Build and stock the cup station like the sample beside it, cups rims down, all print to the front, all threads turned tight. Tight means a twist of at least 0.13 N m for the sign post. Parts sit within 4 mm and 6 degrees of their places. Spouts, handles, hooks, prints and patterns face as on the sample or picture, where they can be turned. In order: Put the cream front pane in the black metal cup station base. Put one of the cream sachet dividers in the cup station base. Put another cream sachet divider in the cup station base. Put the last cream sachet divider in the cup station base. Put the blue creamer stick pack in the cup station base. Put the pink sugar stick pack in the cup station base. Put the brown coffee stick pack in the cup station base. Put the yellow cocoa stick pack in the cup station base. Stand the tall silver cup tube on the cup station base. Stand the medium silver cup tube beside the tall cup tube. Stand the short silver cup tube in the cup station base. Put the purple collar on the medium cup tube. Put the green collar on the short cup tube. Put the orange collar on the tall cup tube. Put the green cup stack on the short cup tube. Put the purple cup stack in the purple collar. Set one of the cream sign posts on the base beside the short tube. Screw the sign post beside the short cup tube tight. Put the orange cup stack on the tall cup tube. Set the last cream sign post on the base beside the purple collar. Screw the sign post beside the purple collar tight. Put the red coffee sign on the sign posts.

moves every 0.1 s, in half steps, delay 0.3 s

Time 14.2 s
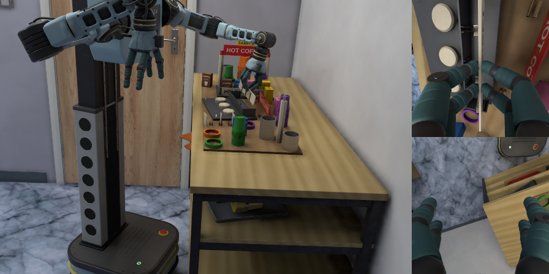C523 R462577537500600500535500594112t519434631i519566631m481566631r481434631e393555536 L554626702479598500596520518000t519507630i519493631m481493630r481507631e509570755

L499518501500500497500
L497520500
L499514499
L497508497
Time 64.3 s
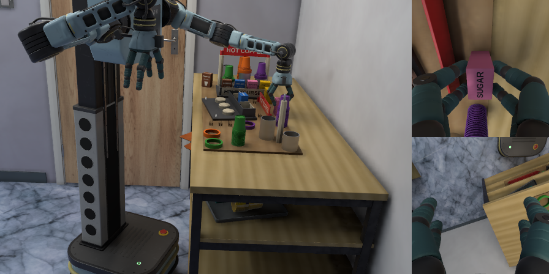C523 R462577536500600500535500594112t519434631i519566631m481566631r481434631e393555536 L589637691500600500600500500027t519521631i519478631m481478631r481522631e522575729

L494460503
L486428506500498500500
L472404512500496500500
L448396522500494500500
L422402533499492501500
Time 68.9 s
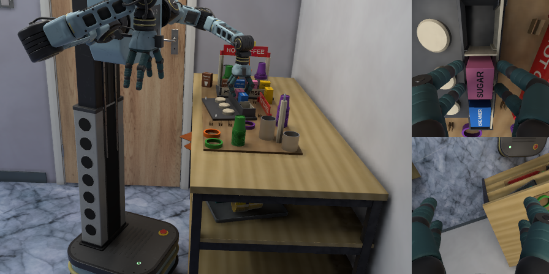C523 R462577537500600500535500594112t519434631i519566631m481566631r481434631e394555536 L546633709500600501599500517042t519529631i519471631m481471631r481529631e498563766

L467412568506552500500
L461426580506560500500
L457442587507566501500
L458452588507568501500
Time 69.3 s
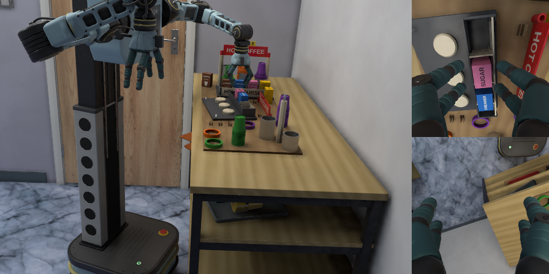C523 R462577537500600500535500594112t519434631i519566631m481566631r481434631e394555536 L543618717502600502600498495042t519529631i519471631m481471631r481529631e492553771

L458458588506568503500
L458462588507568504500e414430508
L457462589507568504500
L455464588509568503500
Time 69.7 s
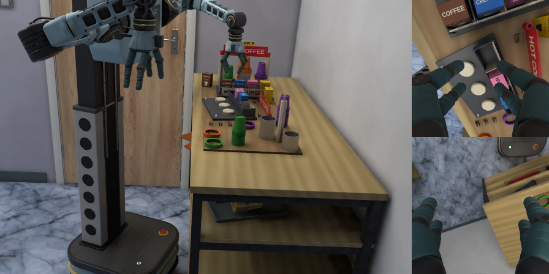C523 R462577537500600500535500594112t519434631i519566631m481566631r481434631e394555536 L536610732503600505591500458042t519529631i519471631m481471631r481529631e479538775

L457464589509568503500
L457464589510568504500
L458462588509568506500
L457462587509566506500
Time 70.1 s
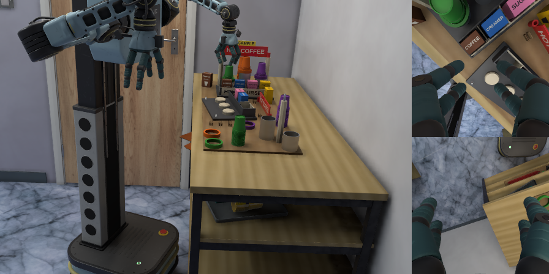C523 R462577537500600500535500594112t519434631i519566631m481566631r481434631e394555536 L530604746504600508568503427042t519529631i519471631m481471631r481529631e464528775

L457464587509566506500
L457468587510568507500e429492484
L458474588510568507500e435500484
L460482589510568507500
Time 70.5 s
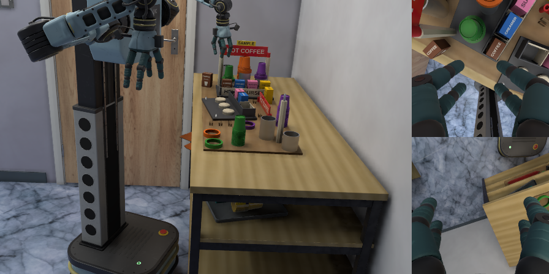C523 R462577537500600500535500594112t519434631i519566631m481566631r481434631e394555536 L523598761505599511536509407042t519529631i519471631m481471631r481529631e450523772

L458492588511568508500
L458510588511566508500
L458534585510566510500
L465560575509556508500
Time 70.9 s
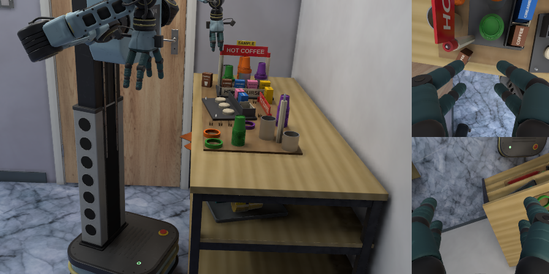C523 R462577537500600500535500594112t519434631i519566631m481566631r481434631e394555536 L517596775506599514497515401042t519529631i519471631m481471631r481529631e440523769

L472586560507544507500
L482604538507528504500e514524517
L490614518504516501500
L497604506
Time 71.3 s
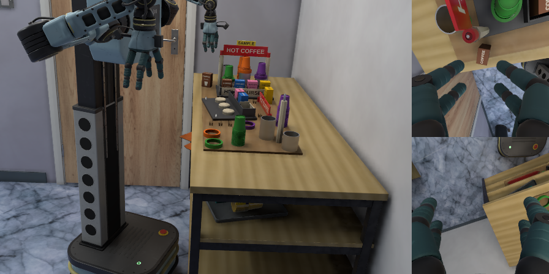C523 R462577537500600500535500594112t519434631i519566631m481566631r481434631e394555536 L511606787507598517467518407042t519529631i519471631m481471631r481529631e436525769

L499584499
L499556499
hold
hold
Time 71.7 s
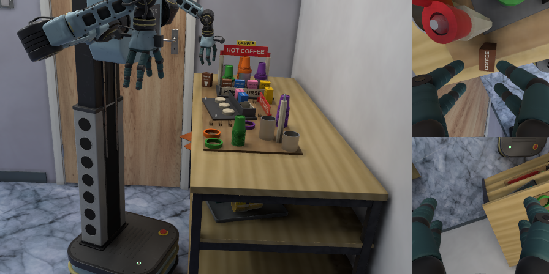C523 R462577537500600500535500594112t519434631i519566631m481566631r481434631e393555536 L511621789507598517463519409042t519529631i519471631m481471631r481529631e441528772

L499502499500500500500
hold
L500500500
L500502500
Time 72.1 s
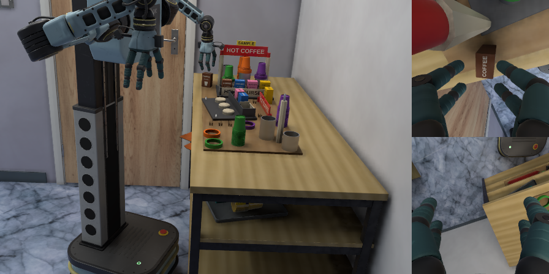C523 R462577537500600500535500594112t519434631i519566631m481566631r481434631e393555536 L511625789507598518463519409042t519529631i519471631m481471631r481529631e443529773

L501514499
L500530497
L500542497e518518510
L499548499
L500546500
L500540500
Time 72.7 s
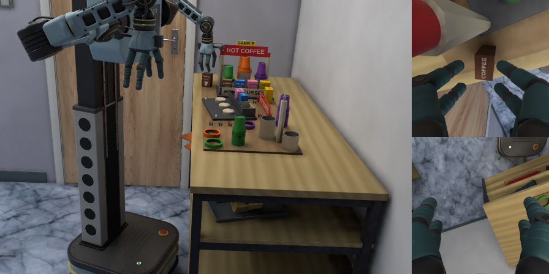C523 R462577537500600500535500594112t519434631i519566631m481566631r481434631e393555536 L511629789507598518463519409042t519529631i519471631m481471631r481529631e445530774

L500528500
hold
hold
hold
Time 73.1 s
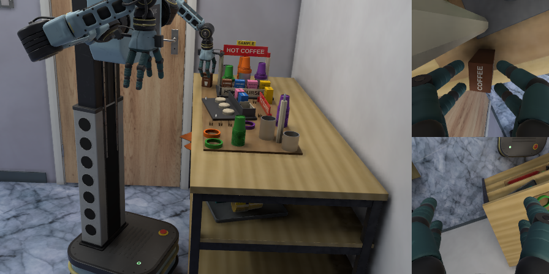C523 R462577537500600500535500594112t519434631i519566631m481566631r481434631e394555536 L511636789507598517463519409042t519529631i519471631m481471631r481529631e448533775

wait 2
Lt500495500i500505500m500505500r500495500
hold
Lt500495500i500505500m500505500r500495500
Lt500495500i500505500m500505500r500495500
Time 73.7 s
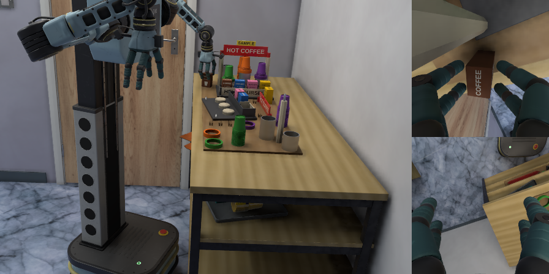C523 R462577537500600500535500594112t519434631i519566631m481566631r481434631e394555536 L511636789507598518463519409042t519529631i519471631m481471631r481529631e448533775

Lt500495500i500505500m500505500r500495500
Lt500499500i500501500m500502500r500498500
Lt500496498i500507498m500507498r500494498
Lt500493497i500512496m500512496r500489496
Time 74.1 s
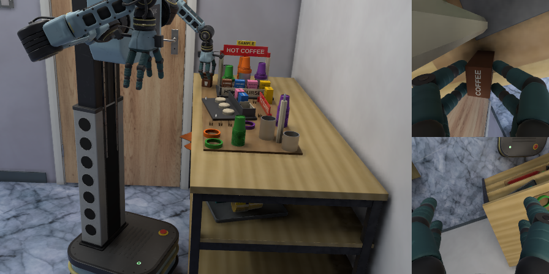C523 R462577537500600500535500594112t519434631i519566631m481566631r481434631e394555536 L511636789507598518463519409030t519522632i519476631m481476632r481523631e448533775

Lt500491497i500514495m500514495r500487495
Lt500492498i500513496m500513496r500487496
hold
Li500512497
hold
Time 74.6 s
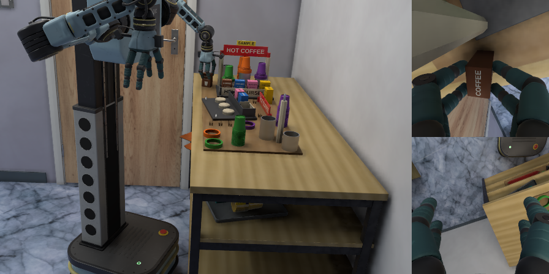C523 R462577537500600500535500594112t519434631i519566631m481566631r481434631e394555536 L511636789507598518463519409028t519522631i519478630m481478631r481522631e448533775

hold
L497482500
L497462500
L497430500e465480485
L499404501e455476481
L500386500e450472476
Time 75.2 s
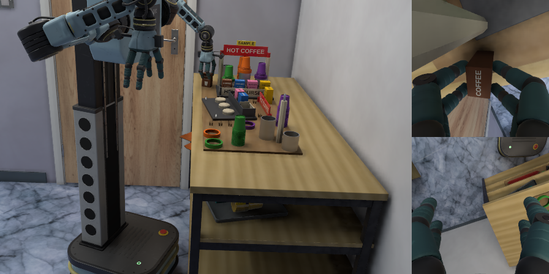C523 R462577537500600500535500594112t519434631i519566631m481566631r481434631e394555536 L511635789507598517463519409028t519522631i519478631m481478631r481522631e447532775

L499376499e453470474
L503376491500496500500e460472475
L505378480497490500500
L517400457496476499500
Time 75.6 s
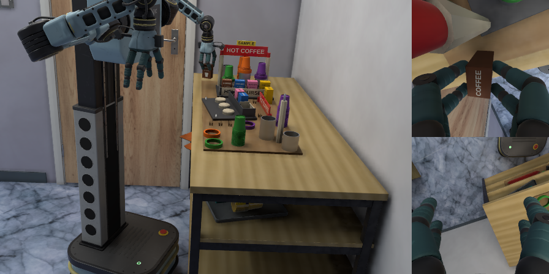C523 R462577537500600500535500594112t519434631i519566631m481566631r481434631e394555536 L511620789507598518463519409028t519522631i519478631m481478631r481522631e439528771

L526426433493464499500
L533458415493454499500
L536482406492448500500
L537500405492446500500
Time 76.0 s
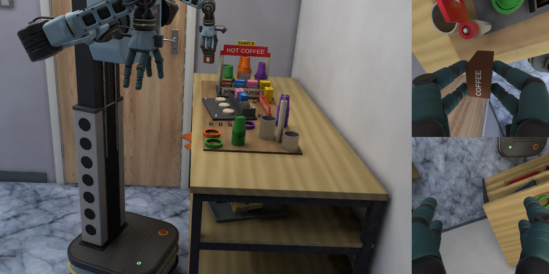C523 R462577537500600500535500594112t519434631i519566631m481566631r481434631e394555536 L512601785507598517470518406028t519522631i519478631m481478631r481522631e437524768

L536508406493446499500
L536512406493446499500e564512521
L535514405493448499500
L535514405493448499500
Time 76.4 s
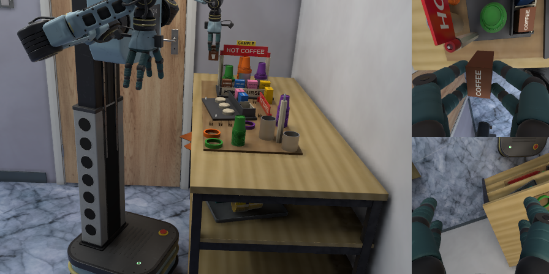C523 R462577537500600500535500594112t519434631i519566631m481566631r481434631e394555536 L518598769502599514498515401028t519522631i519478631m481478631r481522631e445522771

L535512405494446500500
L535512405494446500500
L535514405496446501500
L537514405496446501500
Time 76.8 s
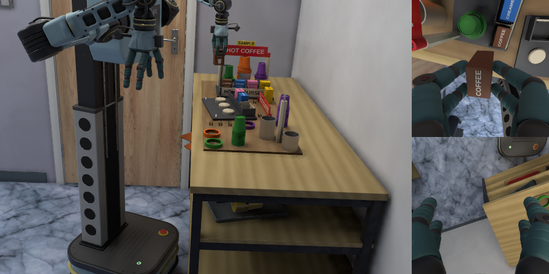C523 R462577537500600500535500594112t519434631i519566631m481566631r481434631e394555536 L525600752498599511531511406028t519522631i519478631m481478631r481522631e458525774

L536514406496446501500
L536512406497446500500
L535512405497446500500
L535512405499446501500
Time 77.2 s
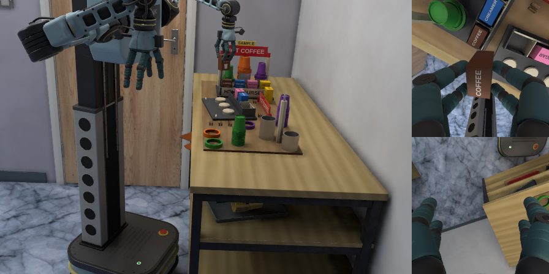C523 R462577537500600500535500594112t519434631i519566631m481566631r481434631e394555536 L530602738495599509555510417028t519522631i519478631m481478631r481522631e473533775

L535514405497446503500
L535514405499446504500
L535512405499446504500e587598446
L535512405501446504500e584588434
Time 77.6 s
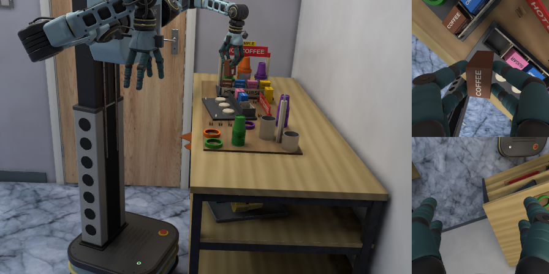C523 R463577537500600500535500594112t519434631i519566631m481566631r481434631e394555536 L536604722491599505578510438028t519522631i519478631m481478631r481522631e489547772

L535512405501448504500e577572430
L535514405501448504500e572564424
L535512405501448504500e564546426
L533512406503446506500e562530423
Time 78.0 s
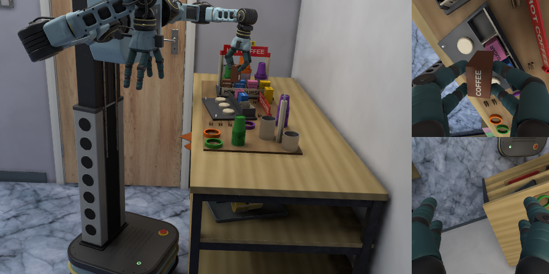C523 R463577537500600500535500594112t519434631i519566631m481566631r481434631e393555536 L542607706487599502593513464028t519522631i519478631m481478631r481522631e503563763

L533514406503448506500e557508427
L532526413503452506500
L528540426503458503500
L517548452501470501500
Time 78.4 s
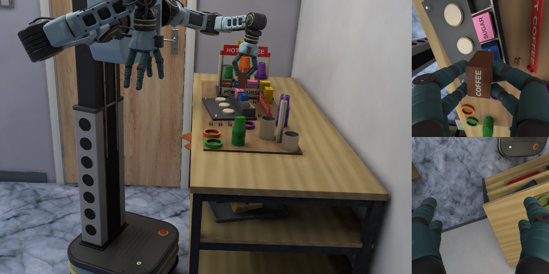C523 R462577536500600500535500594112t519434631i519566631m481566631r481434631e393555536 L548609690483599499598517494028t519522631i519478631m481478631r481522631e514569750

L507548476500484500500
L501534493
hold
hold
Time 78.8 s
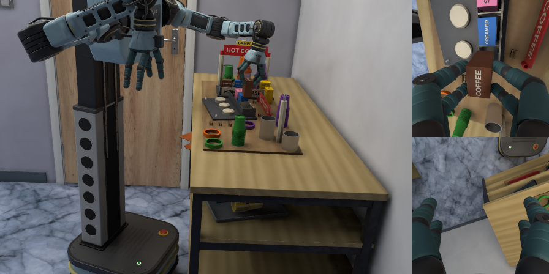C523 R463577536500600500535500594112t519434631i519566631m481566631r481434631e393555536 L552615678481598497597519516028t519522631i519478631m481478631r481522631e518571741

hold
hold
L499498504500500497500
L497500506501502496500
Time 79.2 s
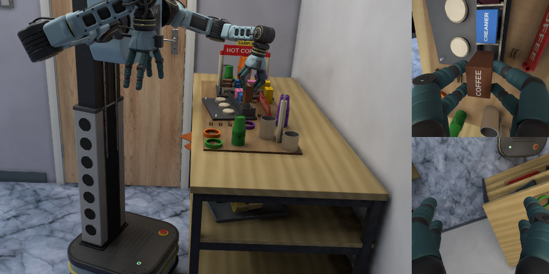C523 R462577536500600500535500594112t519434631i519566631m481566631r481434631e393555536 L552619678481598497597519517028t519522631i519478631m481478631r481522631e518572741

L497514506
L497530503
L499544501
L499550501
L499554501
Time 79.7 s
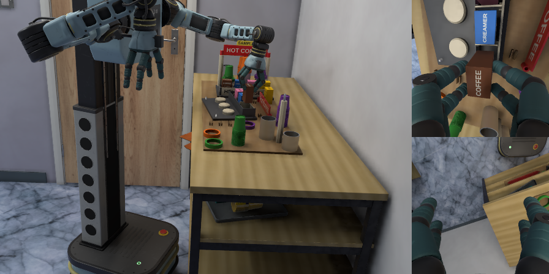C523 R462577536500600500535500594112t519434631i519566631m481566631r481434631e393555536 L552620678483598497597517517028t519522631i519478631m481478631r481522631e517573742

L497554503
L499544501
L499532501
L499516501
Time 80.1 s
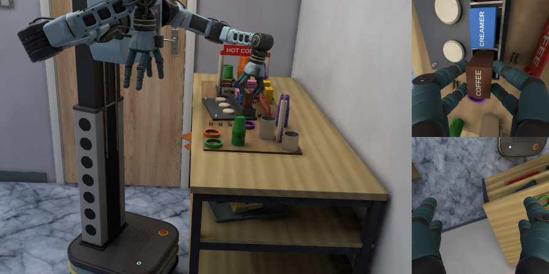C523 R462577536500600500535500594112t519434631i519566631m481566631r481434631e393555536 L552628678483598498597517516028t519522631i519478631m481478631r481522631e516575741

hold
hold
hold
Lt500496499i500506498m500506498r500494498
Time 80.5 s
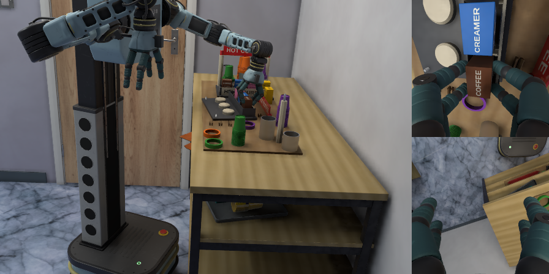C523 R462577536500600500535500594112t519434631i519566631m481566631r481434631e393555536 L552633678483598498597517516028t519522631i519478631m481478631r481522631e516577741

Lt500499500i500499500m500499500r500499500
Lt500502500i500498500m500498500r500502500
Lt500504500i500496500m500496500r500504500
Lt500506500i500495500m500495500r500506500
Lt500505500
L499500501i500498500
hold
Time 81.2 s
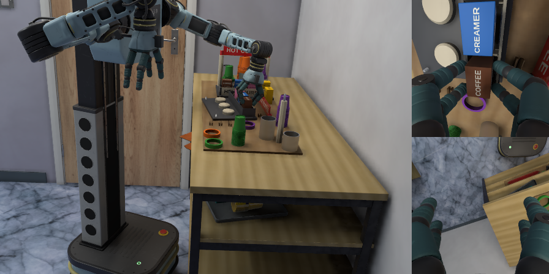C523 R462577536500600500535500594112t519434631i519566631m481566631r481434631e393555536 L552634678483599498597517516036t519526631i519473631m481474631r481526631e516577741

L499492501
L499476501
L504458513500500497500
L516442532
L530444561500502494500
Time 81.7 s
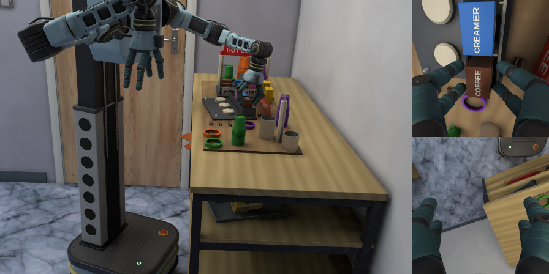C523 R462577536500600500535500594112t519434631i519566631m481566631r481434631e393555536 L552633678483599498597517516041t519529631i519471631m481471631r481529631e516576741

L546462587501504493500
L556482608501506490500
L562492617501506490500
L563496621501506490500
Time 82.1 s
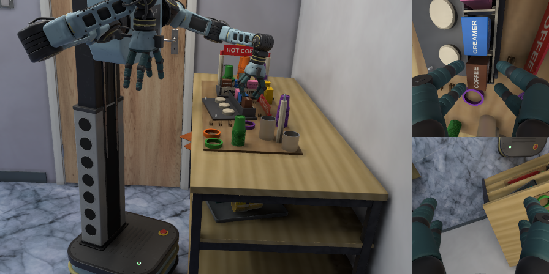C523 R462577536500600500535500594112t519434631i519566631m481566631r481434631e393555536 L556625684485599498598515516041t519529631i519471631m481471631r481529631e515572746

L563496621503506489500
L563498621501508487500
L565498620501508487500
L562498617503506489500
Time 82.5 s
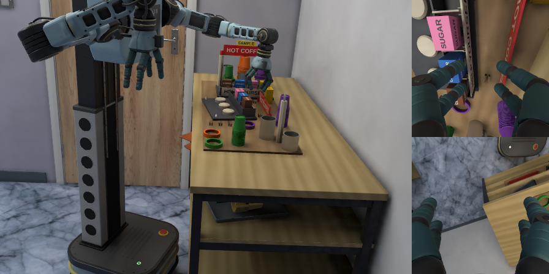C523 R462577537500600500535500594112t519434631i519566631m481566631r481434631e393555536 L568623705491600498599509512041t519529631i519471631m481471631r481529631e512568752

L559498611503506489500
L547506592503504491500
L532516562501502493500
L516520532
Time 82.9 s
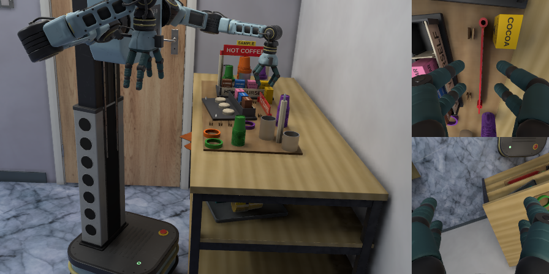C523 R462577537500600500535500594112t519434631i519566631m481566631r481434631e393555536 L579623724497600499600503508041t519529631i519471631m481471631r481529631e510566755

hold
hold
L497500500501500499500
L497500500
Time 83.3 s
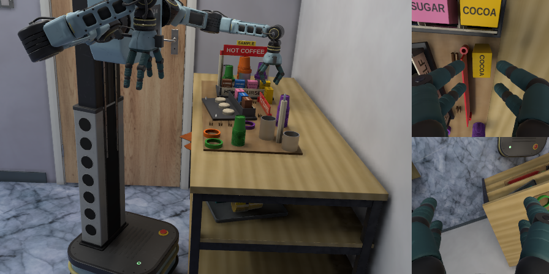C523 R463577537500600500535500594112t519434631i519566631m481566631r481434631e393555536 L583626732499600499600501507041t519529631i519471631m481471631r481529631e510566755

hold
L499502501
L500510500
L499522499500502500500
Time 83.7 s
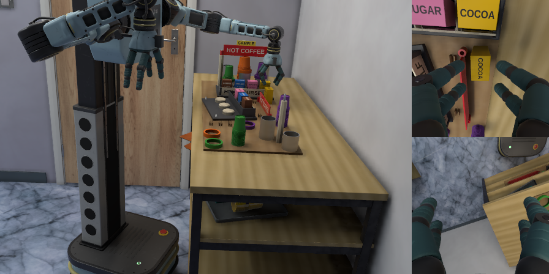C523 R462577537500600500535500594112t519434631i519566631m481566631r481434631e393555536 L583626732500600500600500507041t519529631i519471631m481471631r481529631e510566755

L499534499
L497538500
L497538500
L496532501
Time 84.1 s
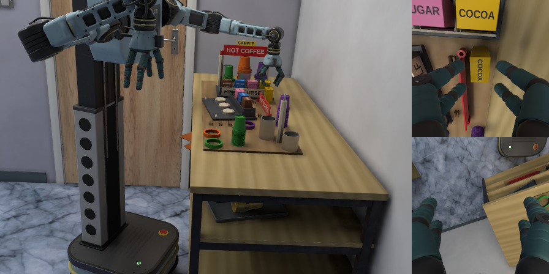C523 R462577537500600500535500594112t519434631i519566631m481566631r481434631e393555536 L583629732500600500600500507041t519529631i519471631m481471631r481529631e510567754

L497522500
hold
hold
hold
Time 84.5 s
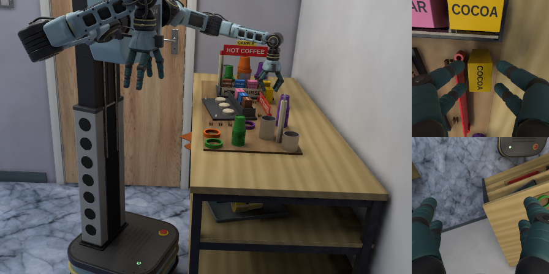C523 R463577537500600500535500594112t519434631i519566631m481566631r481434631e393555536 L583634732500600500600500506041t519529631i519471631m481471631r481529631e510569754

hold
Lt500495500i500504500m500505500r500495500
hold
Li500505500
Lt500496500i500504500m500504500r500495500
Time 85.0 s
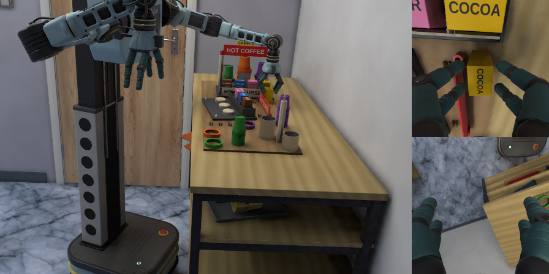C523 R462577537500600500535500594112t519434631i519566631m481566631r481434631e393555536 L583636732500600500600500506040t519528631i519472631m481472631r481528631e510569754

Lt500496500i500504500m500504500r500496500
Lt500496500i500504500m500504500r500496500
Lt500499499i500503499m500503499r500497499
Lt500496499i500508498m500508498r500492498
Lt500492498i500513496m500513496r500487496
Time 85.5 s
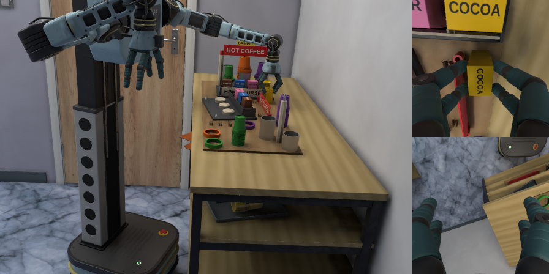C523 R462577537500600500535500594112t519434631i519566631m481566631r481434631e393555536 L583635732500600500600500506029t519522631i519477631m481477631r481523631e510569754

Lt500492498i500513496
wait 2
L497482500
L496462501500504500500
L490432499500518500500
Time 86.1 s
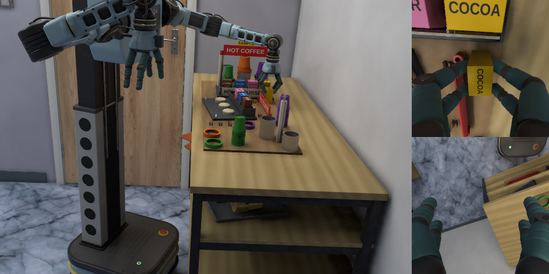C523 R462577537500600500535500594112t519434631i519566631m481566631r481434631e393555536 L583636732500600500600500506027t519521631i519478631m481478631r481522631e510569754

L482410499500536500500
L469406495500564500500
L458416492500588500500
L450434491500604500500
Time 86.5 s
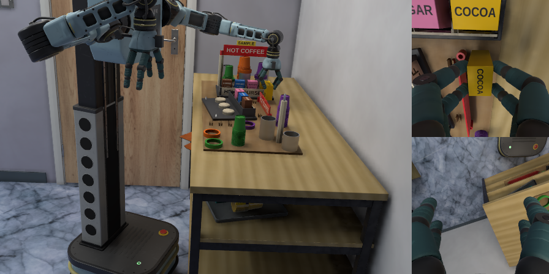C523 R463577537500600500535500594112t519434631i519566631m481566631r481434631e393555536 L582627732500600500600500498027t519521631i519478631m481478631r481522631e509566756

L448452491500612500500
L448470491499614501500
L448480491499614501500
L446488489499614501500
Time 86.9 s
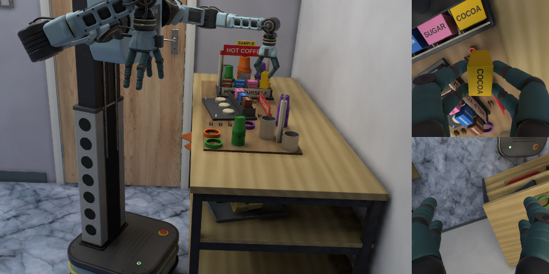C523 R462577537500600500535500594112t519434631i519566631m481566631r481434631e393555536 L575615730501600500585500447027t519521631i519478631m481478631r481522631e505561762

L446490489500614500500
L446494489500614500500
L446494489500616500500
L446494489499616501500
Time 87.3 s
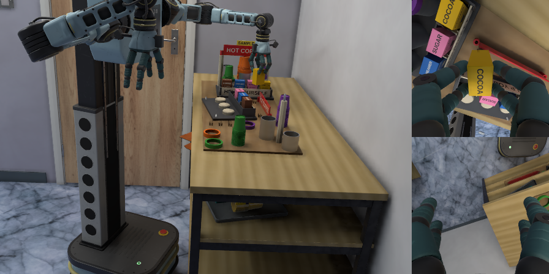C523 R463577537500600500535500594112t519434631i519566631m481566631r481434631e393555536 L566612728501600500528500404027t519521631i519478631m481478631r481522631e499557766

L446494489500614503500
L448492491500614503500
L448494491500614500500
L448496491500614500500
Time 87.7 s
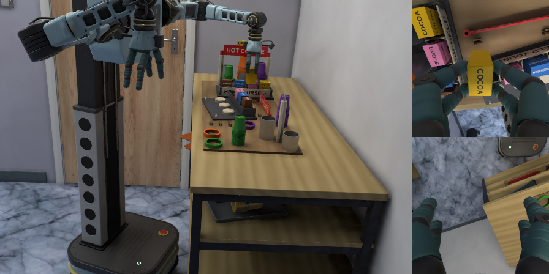C523 R462577537500600500535500594112t519434631i519566631m481566631r481434631e393555536 L558611727500600500471500404027t519521631i519478631m481478631r481522631e494553770

L448500491499612501500
L453510490499602501500
L458524492499590501500
L470536493500564500500
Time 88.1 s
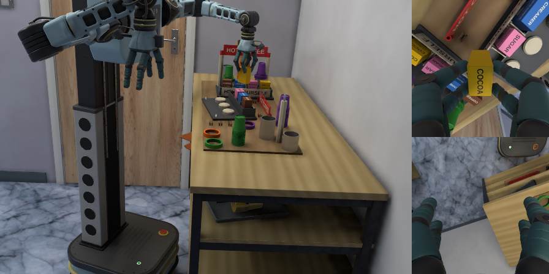C523 R462577537500600500535500594112t519434631i519566631m481566631r481434631e393555536 L550611725500600500419500442027t519521631i519478631m481478631r481522631e489549772

L480538497500540500500
L490528499
hold
hold
